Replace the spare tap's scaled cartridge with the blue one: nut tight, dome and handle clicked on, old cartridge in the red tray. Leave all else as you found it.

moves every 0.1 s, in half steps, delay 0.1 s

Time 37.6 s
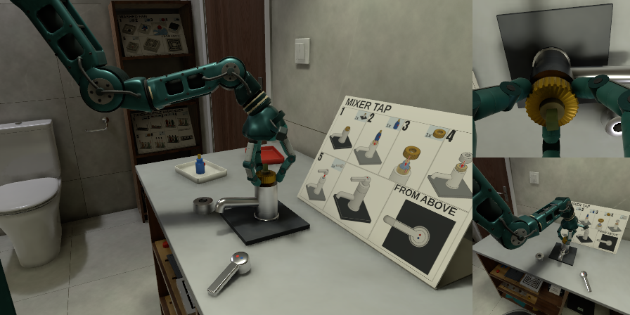C518 R514574436500600500403500525044t500469652i527516653m475514652e431521436

R502502500500594502500i501501499m500500499
R500502500500608500500t500497500i501501500m499500500
R500500500498612500500t500499499i501501499m499501499
R500500500498612500500t500499500i501501500
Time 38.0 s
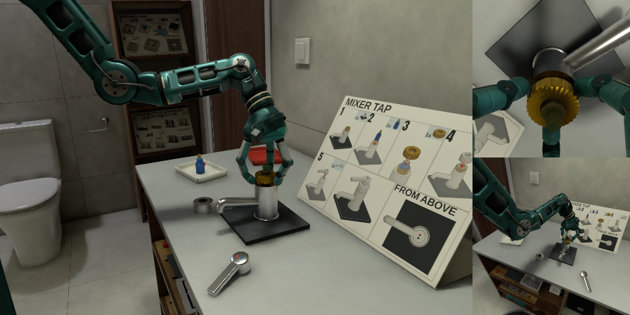C518 R514574436500600501446499584048t500467652i529517652m474515651e440516440

R500500500498612500500t500503501i497498500m501500501
R500500500498612502500t500502501
R498498500498596502500t500503501
R498496498498554502500t500508497i491495496m508495497
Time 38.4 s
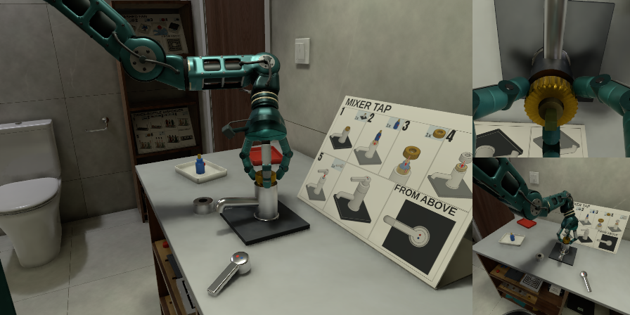C518 R515574436501600500527500596045t500468653i527516652m475514652e454504443

R498498500500518502500t500519492i478487489m521488489
Rt500524489i472484484m526485485
Rt500520491i475486487m523487488
Rt500519492i477487489m521488489
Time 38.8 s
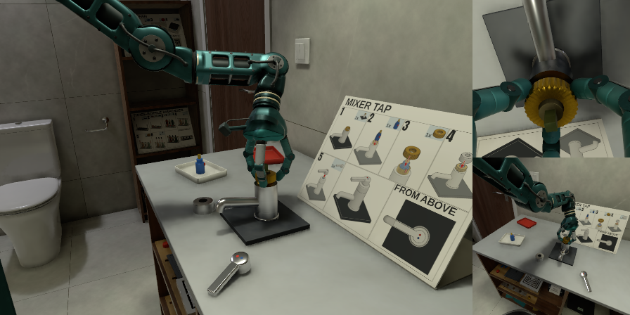C518 R514575436500600500530500595041t500470652i525515651m477513651e456502443

Ri478487489
R500496500500484500500t500518493i479487490m520488490
R500498502502442500500m520488490
R500498502502404500500m519489491
R498498500500390500500t500517493i479487490m518489491
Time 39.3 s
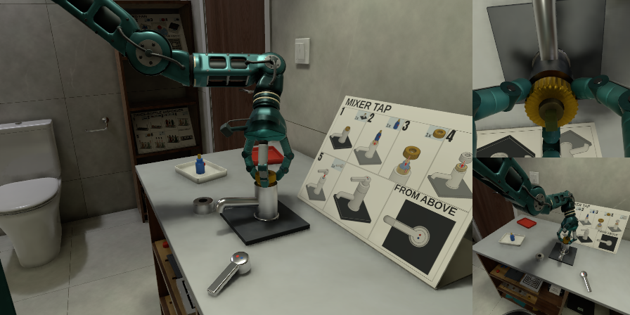C518 R514575436499600501491499600041t500470652i526515652m477513651e448509442

R498498500500390498500
R500498500500390498500i480488491m517490492
R500498498500388500500t500516494
R500498498500390500500
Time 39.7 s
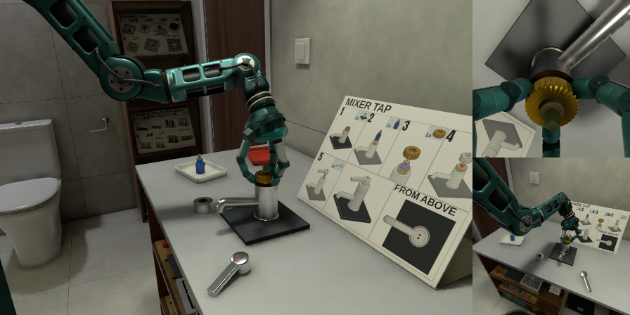C518 R514574436499600500427499568041t500470652i526515652m477513651e435519438

R502498498500406498500t500510497i488492495m510494496
R502498498500446498500t500502499i498499499m502499499
R504498498502498498500t500499500i501500500m499500500
R502498498502554500500t500498500i501501500
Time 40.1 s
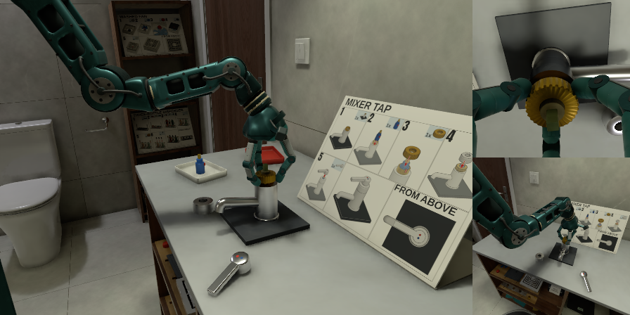C518 R514574436500600500402500521043t500470652i527516652m476514651e431521435

R500500500500592502500t500497500i501501500m500500499
R500502500500608502500t500497500i502501500m499500500
R500502500498612500500m498501500
R500500500498612500500
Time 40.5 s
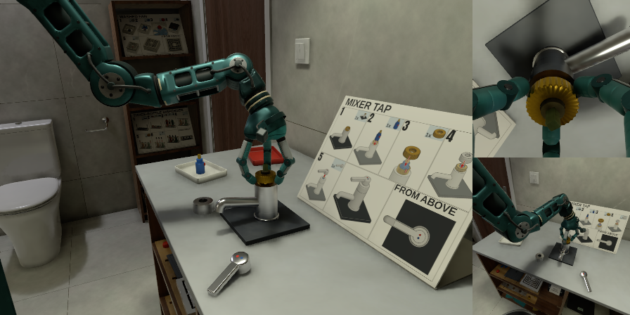C518 R514574436500600501436499577048t500467652i529517652m474515651e439516440

R500500500498612502500t500503501i497498500m501499501
R500500500498612502500
R498498498498598502500t500504501i496498501
R498498498498558502500t500502499i498499499m502499499
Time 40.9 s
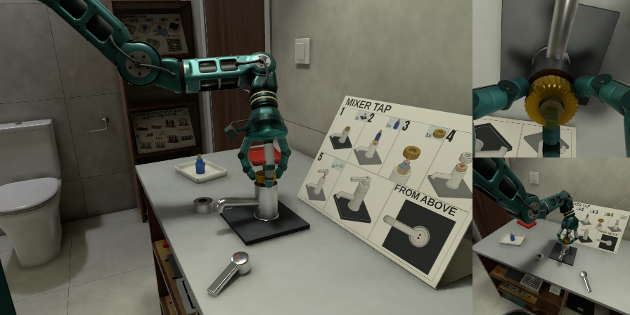C518 R515574436501600500514500599046t500468653i528516652m475515652e454504443

R498498500500508502500t500512495i486492494m513492494
R500498502500450500500t500519492i476486488m523487489
R500498502500408500500t500517493i479488490m520489490
R498498500500390500500t500516494m518490492
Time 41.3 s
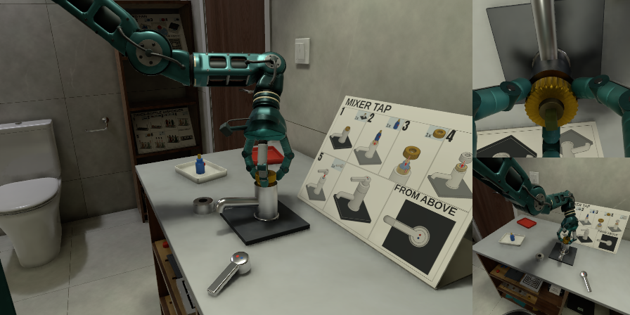C518 R514574436500600500504500600041t500470652i526515652m477513651e449509442

R500498500500388500500t500515494i481489491m517490492
R500498500500390500500
R500498500500390500500t500514495i482489492m516491493
R500498498502390498500
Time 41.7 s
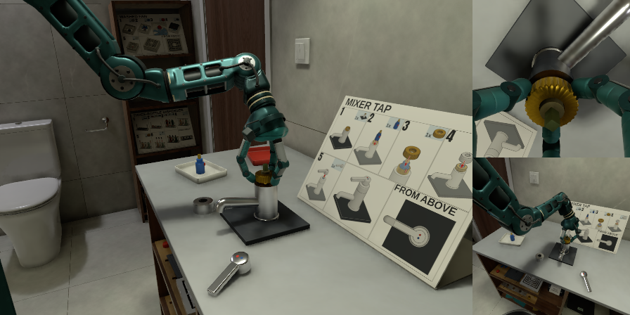C518 R514574436499600500421499562041t500471652i526515652m477513651e436518438

R502498498502402498500t500509497i488493495m511494496
R502498498500442498500t500502499i497498499m503498499
R502498498500492498500t500499500i501500500m500500499
R502498498500550500500t500498500m499500500
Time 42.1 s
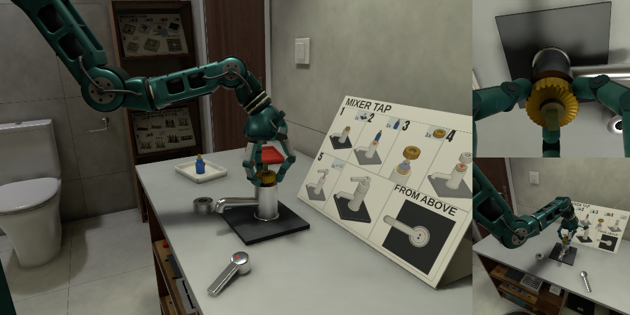C518 R514574436500600500403500523044t500470652i527516652m475514652e431521435

R502500500500594502500t500498500i501501500m499500500
R502500500498610502500t500497500i502501500m499501500
R500500500498612500500i502501500m498501500
R498500500498614500500
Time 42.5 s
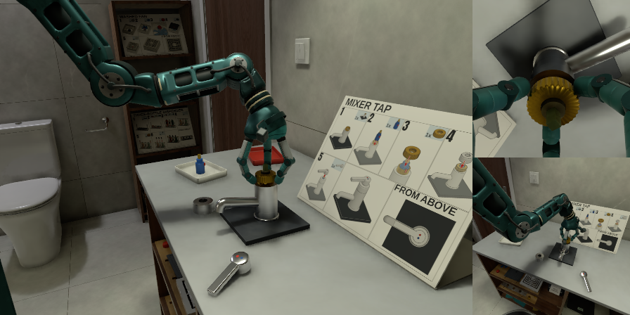C518 R515574436500600501436499577048t500467652i529517652m474515652e439516440

R498502500498612502500t500503501i497498500m501499501
R500500500498612502500i496498500
R500498498498598502500t500504500i496498500
R498498498498558502500i497498499m504498499
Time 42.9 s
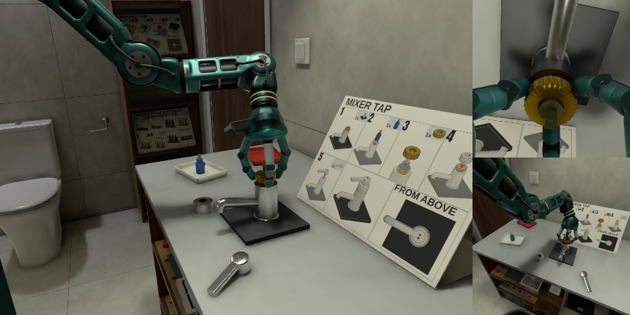C518 R515574436501600501514499599046t500468653i528516652m474515653e454504443

R498498500500508502500t500510496i488493495m512493495
R500498502500448500500t500515494i481489491m518489491
R500500502500406500500t500514495i483490493m516491493
R498498500500392500500t500513495m514492493
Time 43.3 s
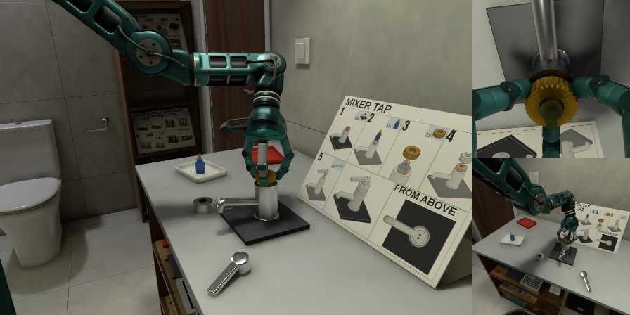C518 R514574436500600500493499600041t500470652i526515652m477513651e449509442

R498498500500390500500
R500498498500388500500
R500498498500388498500
R500498498502390498500
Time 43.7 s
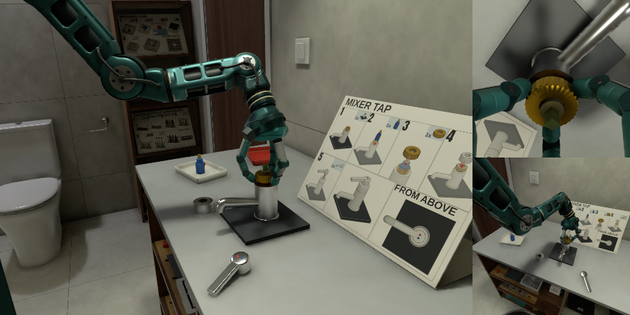C518 R514574436499600500428499569041t500471652i526515652m477513651e435519438

R502496498502404498500i483490492m515492493
R502494498500446498500
R502492498i482489492m516491493
R502494500502498500500t500513495m517491492
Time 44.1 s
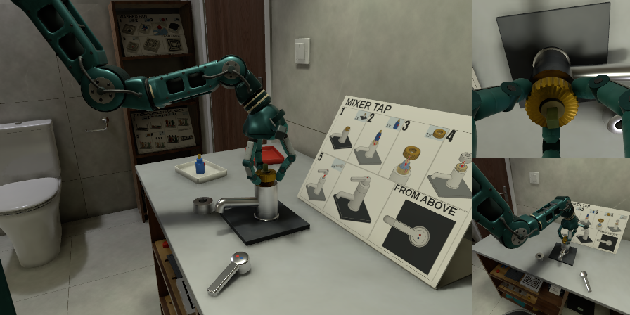C518 R514573436500600500402500521041t500471652i526515652m477513651e431521435

Rm517491492
Rm517491492
Rm517491492
R500496498m517491492
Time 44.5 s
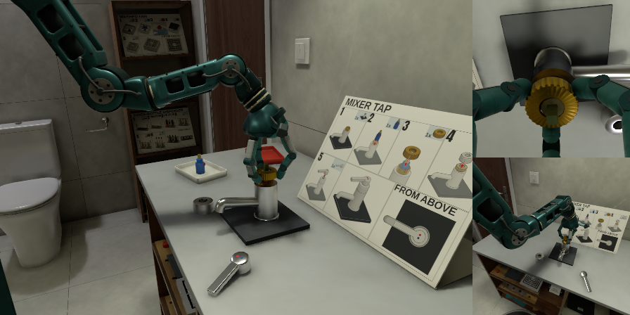C518 R514572436500600500402500521041t500471652i526515652m477513651e431521435

R500480500
R500464500
R500454502t500514495i481489491m517492492
R495454511
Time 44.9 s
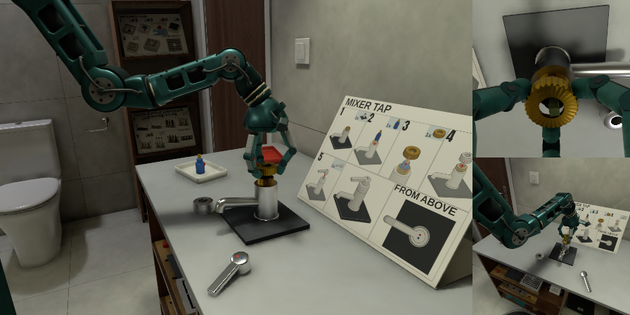C518 R514567436500600500402500521041t500470652i526515652m477513651e432520435

R484470538
R473490563m517492492
R465508580m517492492
R461524587m517492492
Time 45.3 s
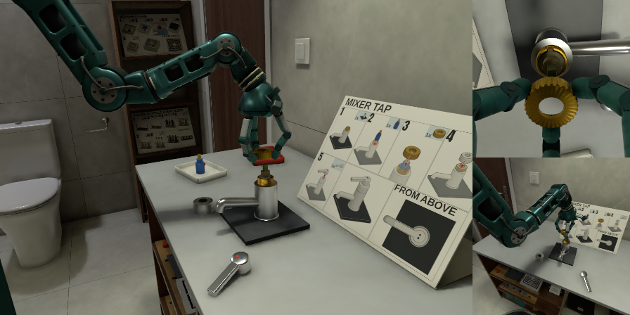C518 R509563448501600500402500521041t500470652i526515651m477513651e429522440

R465548580m517492492
R470568570m517492492
R471578562i481488491m517492493
R474582553500500500500m517492493
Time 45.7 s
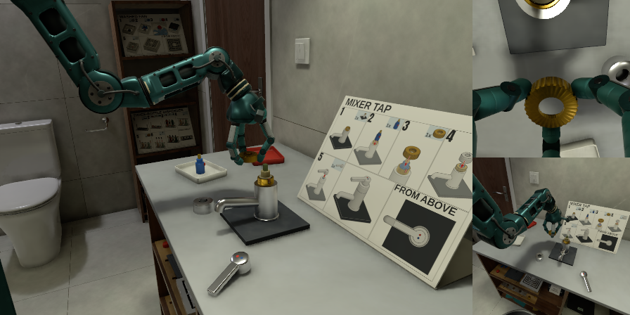C518 R503574463500600500402500521041t500470652i526515651m477513651e423523444

R482590536m517492493
R488590521m517492492
R495576511m517492493
R498556504m517492493
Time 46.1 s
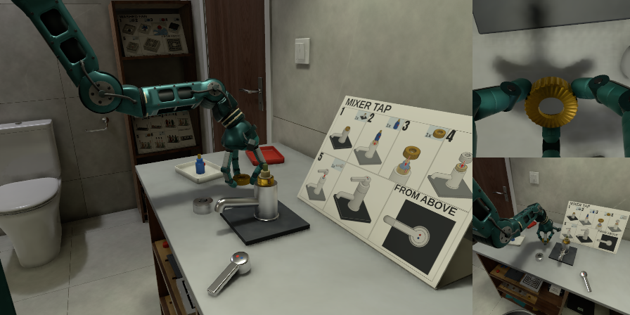C518 R499593470500600500402500521041t500470652i526515651m477513651e424523447

R500536500i481489492m517492493
R500522498t500509497i488492495m511495496
R500512498t500502499i497498499m503499499
R498510498t500499500i501500500m499500500
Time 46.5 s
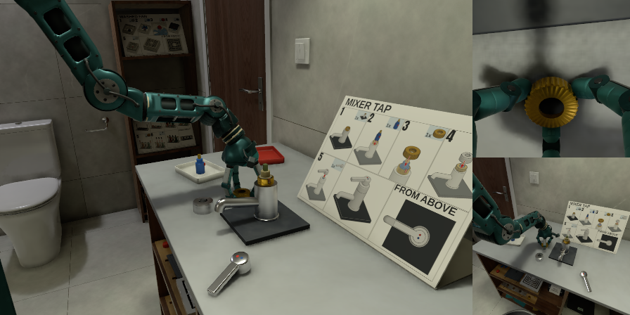C518 R499600470500600500402500521041t500470652i526515651m477513651e425522447

Rt500499500i501501500m499501500
Rt500498500i502501500m498501500
Rt500497500i502501500m498501500
Rt500494501i505503501m493504501
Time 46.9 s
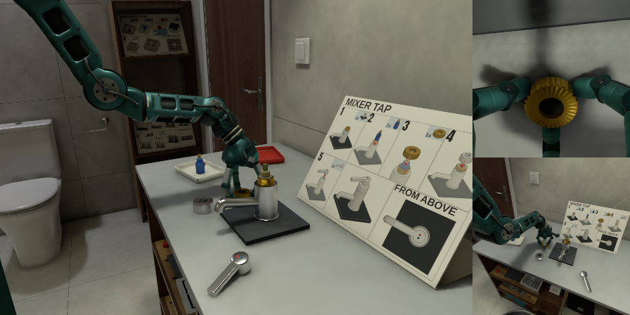C518 R500600470501600500402501521044t500469651i527516651m476514651e425522447

Rt500492501i507504502m491505501
Rt500491502i508505503m489506502
Rt500492502i508505503m490506502
R496504498t500494501i509505502m491505502
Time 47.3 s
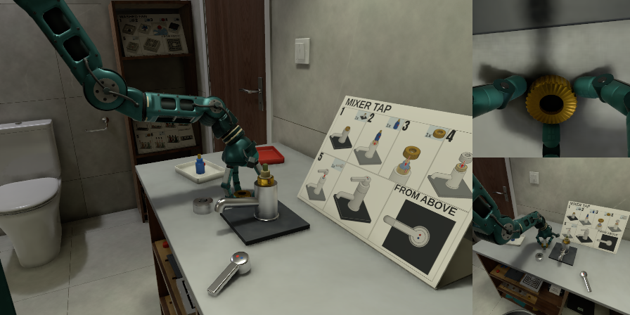C518 R500600470501600500402501521056t500462652i530517651m468518651e425522447

R496490496t500496501i509505502
R498466496t500499500i508505502
R503434494500502500500t500504499i500500501m502499500
R506416485500504500500t500505499i495497499m504498499
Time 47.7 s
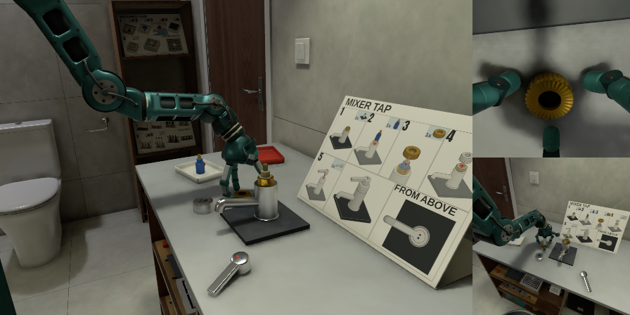C518 R500592470500600500402500522069t500459653i538522654m463522653e423523446

R513412470500508502500t500510500i490494499m509495500
R519414458500514502500t500511500i488493499m511494500
R526416449500518500500t500510500i490494500m510494500
R528424441498518500500t500505500i495497500m505497500
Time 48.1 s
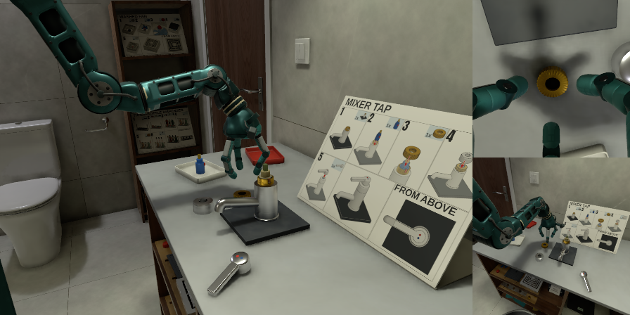C518 R503576463500600501404500529047t500470652i528516653m472516653e425523444

R532436430498516502500t500501500i498499499m502499499
R534452424500514502500t500506498i492495497m508495497
R535472422500512500500t500501500i499500500m501500500
R532488426498510500500t500504499i495497499m505497499
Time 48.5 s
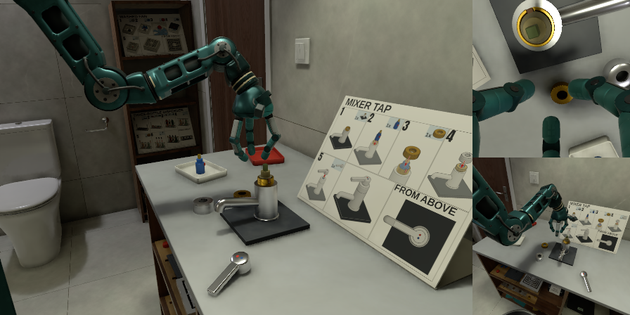C518 R510563447500600501409500540032t500476651i521512651m479512651e432520440

R524496443498508500500t500498501i502501501m498501501
R514500464t500498501i502501501
R504500485
R500498496
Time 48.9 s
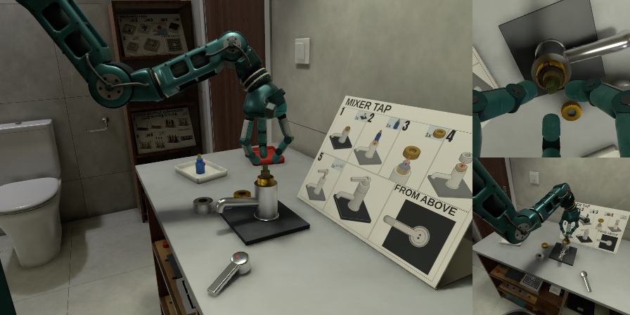C518 R514562436500600500410500545034t500475652i522513652m478513652e435519437

hold
R500500500
hold
hold
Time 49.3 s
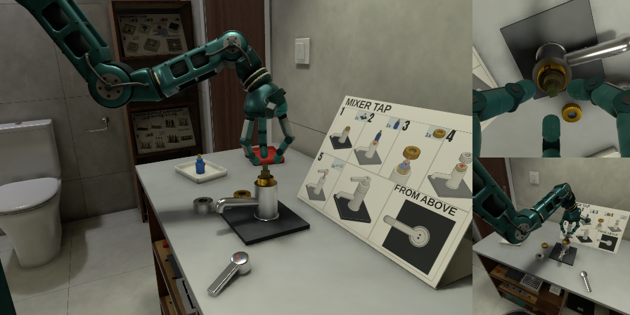C518 R514562436500600500410500544036t500474653i522513653m477513652e435519437

R500502502
hold
R500502500
hold
hold
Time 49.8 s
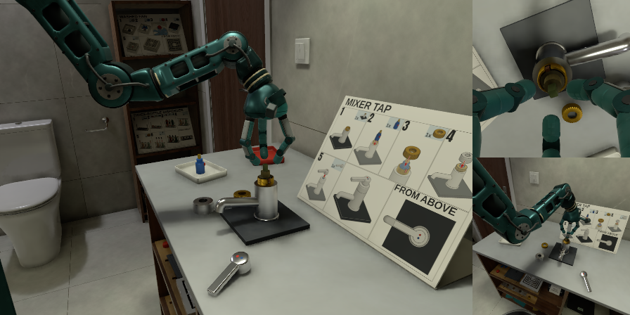C518 R514563436500600500410500544036t500474653i522513653m477513652e434519437

R496512502t500502500i499499500
R494526505t500502499i498499499m501499500
R496532504t500507498i492495497m507496498
R498532502t500501500i499499500m501500500
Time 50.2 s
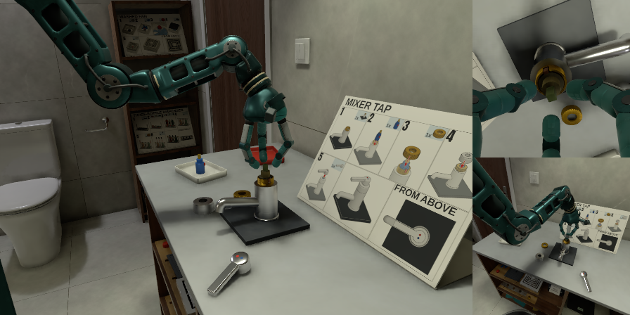C518 R514566437500600500410500544033t500476652i521512652m478513652e433520437

R498532500t500504499i495497498m505497498
R498526500t500497501i503502501m498501501
R500514500
R498508500i504503502
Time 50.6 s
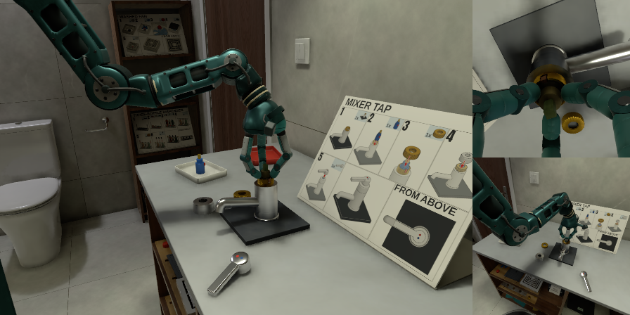C518 R514571437500600500410500544027t500478652i517510650m480511652e433520437

Rt500497501i505503503
Ri506503504
Rt500504501i501500503m503498501
Rt500505500
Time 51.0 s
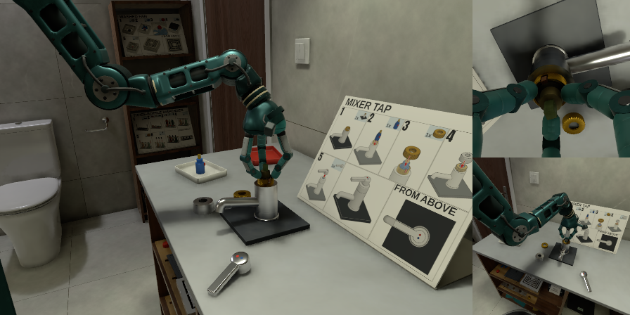C518 R514571437500600500410500544029t500476653i517510650m479512652e433520437

Rt500506500i499500502m504498500
Rt500506500i498499502m505497500
Rt500501499i498499501
Rt500503499i501501501m501499500
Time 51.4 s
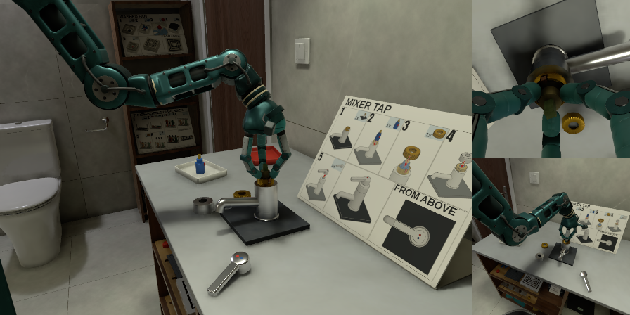C518 R514571437501600500410501544021t500480654i516509652m484509653e433520437

Rt500509496i493496496m509495495
Rt500517492i484491491m517490489
Rt500522489i478487486m524486484
hold
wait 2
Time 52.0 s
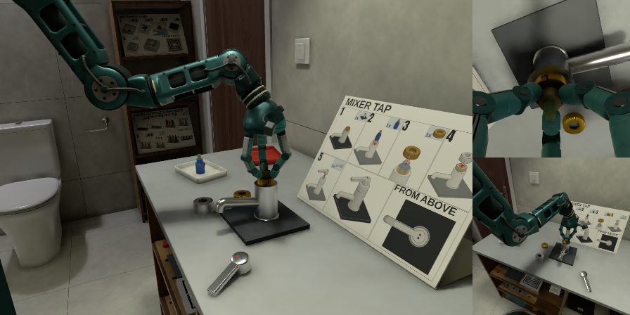C518 R514571437501600500410501544020t500481653i515509651m485509653e432520437

R498504500
R498500500i479488487m523487484
R498498500t500516492i485491491m517490489
Rt500504497i497498498m505497496
Rt500496499i505503501m495503499
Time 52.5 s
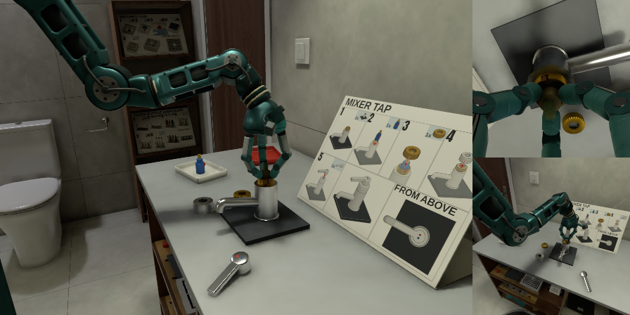C518 R514571437500600500410500544020t500480652i515509651m485509652e432520437

Rt500495500i507504502m494504500
Rt500495500i507504502m493504501
Ri504502501m497502501
Rt500499500i501500500
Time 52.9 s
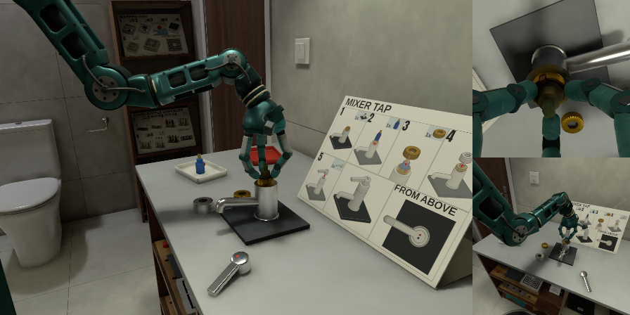C518 R513571437500600500410500544033t500475652i522512653m479512652e432520437

hold
R500506500t500501500
R500512500
hold
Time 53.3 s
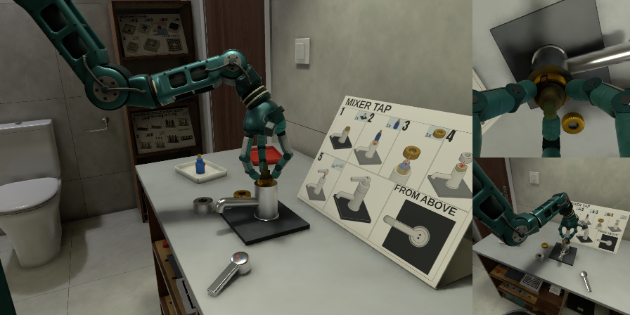C518 R514572437500600500410500544033t500476652i522512653m479512652e432520437

R498506500
Rt500500501
hold
Rt500499501m502499500
Rt500499500m504498500
Rm504498500
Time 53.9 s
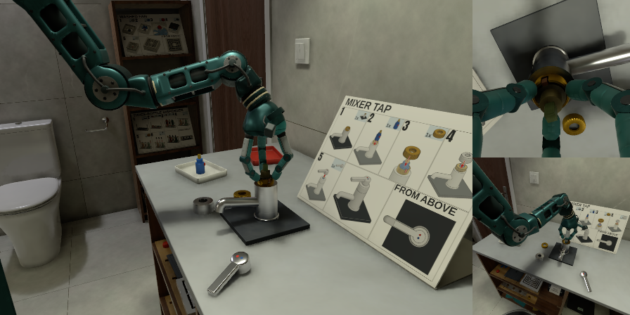C518 R514572437500600500410501544032t500475653i522512653m480511652e432520437

Rm504498500
Rt500504499i495497498m504498498
Rt500506498i492495497m506496497
R498504500
hold
Rt500504499m505497498
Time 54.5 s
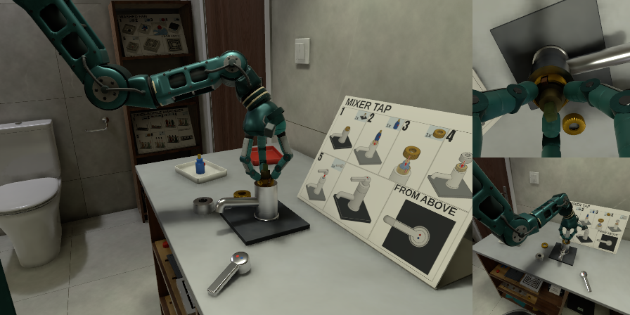C518 R514572437500600500410500544024t500479651i519511652m484509651e432520437

Rt500503499i494496497m505497497
Rt500504499i492496497m507496497
hold
R500502500t500502499i494497497m504498498
R500496500t500499501i499499500m499501500
R502494498t500497501i502501500m495503501
R504492496t500497502i503502501m494503502
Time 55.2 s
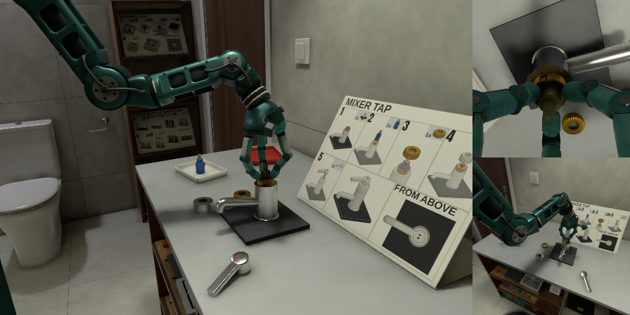C518 R513571437500600500410500544024t500479651i519511652m484509651e433520437

R502494496
hold
Rm499500500
Rt500504499i498499500m503498499
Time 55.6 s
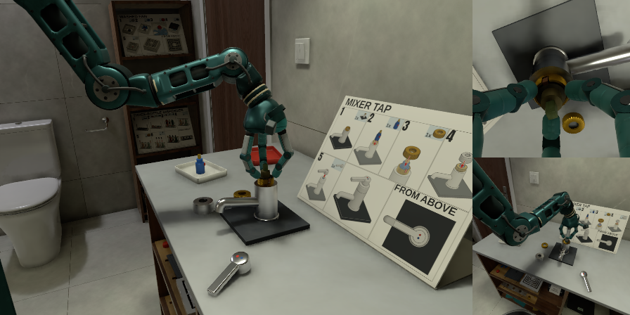C518 R514570436500600500410500544032t500476653i521512652m479512653e433520437

Rt500506500i496498500m505497500
Rt500506500i496497500
Rt500505500i496497500m504498500
Ri496497500m504498500
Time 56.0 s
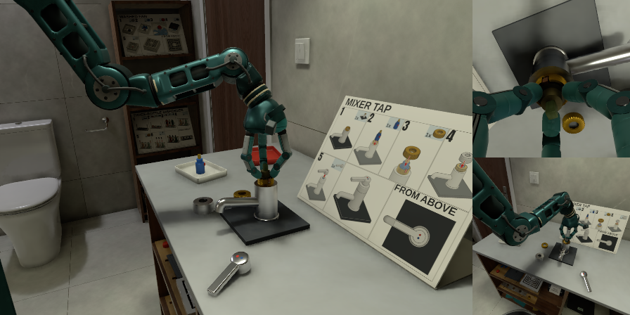C518 R514570436500600500410500544020t500483653i517510653m484509653e433520437

Rt500504498i496498498m504498498
Rt500509496i491495495m510494495
Rt500511495i489493493m513493493
hold
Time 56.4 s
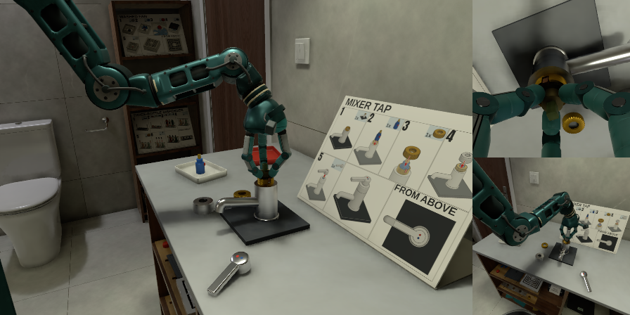C518 R514571436500600500410500544017t500485652i515509652m486508652e433520437

Rm512493493
Ri489493494
Rm513493493
hold
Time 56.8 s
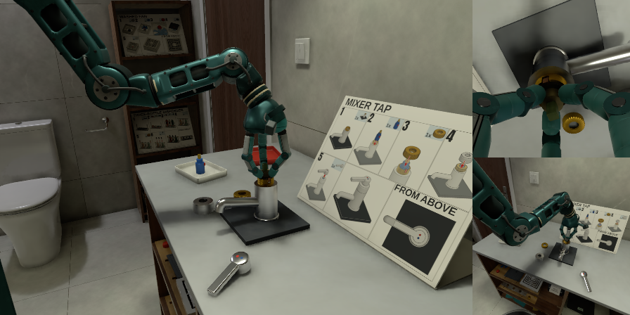C518 R514571436500600500410500544016t500485652i515508651m486508652e433520437

hold
Rt500510495i488493493m514492492
hold
R498498500t500511495i487493493
Rt500511494i486492492m515491491
Rt500512494
Rm516491490
Rt500513493i484491491m517490489
R498490500t500514493m518490489
R498476500i483491490
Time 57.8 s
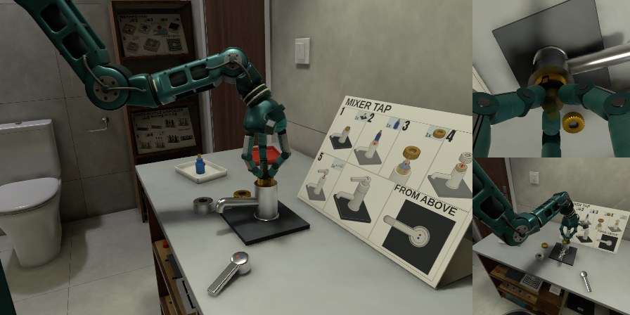C518 R514570436500600500410500544015t500485652i515508651m486508651e433520437

R500462500i482490490m518489489
R500456500
R500456500
R500456502i483490490
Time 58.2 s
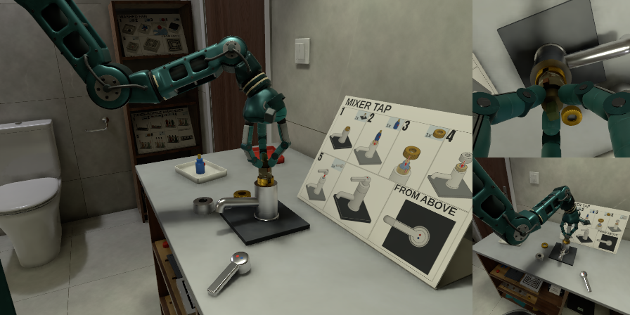C518 R514562436500600500410500544015t500485652i514508651m486508651e434519437

R502460516502494500500
R502470540504484498500
R503478564504474496500
R503480584504468496500
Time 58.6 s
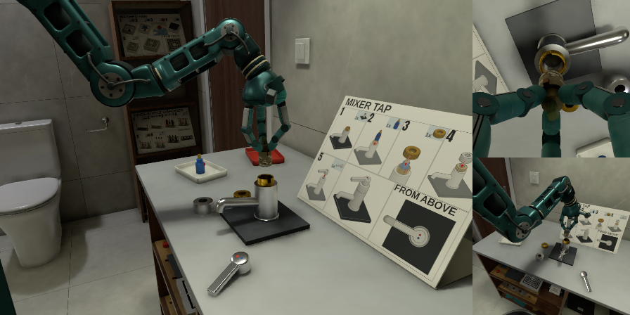C518 R514555442501600502407501537015t500485652i514508651m486508651e435519439

R509480598504466496500
R518484603504468496500
R524488604504474496500
R526492604504478496500
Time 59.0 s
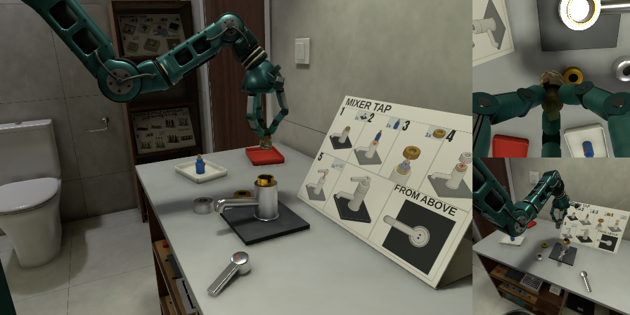C518 R517551463504600504401503514015t500485652i514508651m486508651e438516447

R524494606503478494500
R518494607503478494500
R512492607502480496500
R508492608502480496500
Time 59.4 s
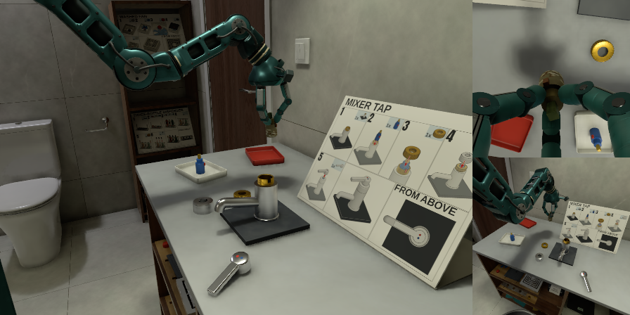C518 R522550486507600507400507497015t500485652i514508651m486508651e443510457

R504494608503480494500
R500494607503480494500
R496494607502480496500
R490494608502482496500
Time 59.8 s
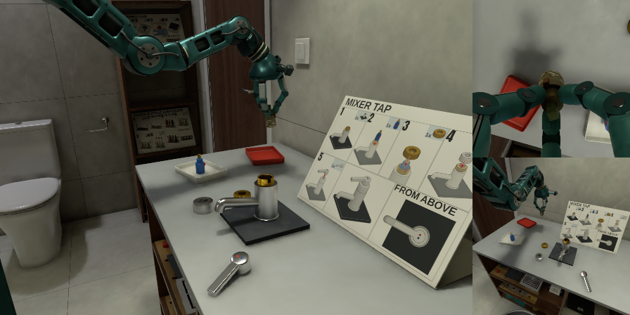C518 R522548510509599509402510482015t500485652i514508651m486508651e446502468

R484494606501482494500
R480494605503482494500
R477492601504482496500
R476494595502484496500
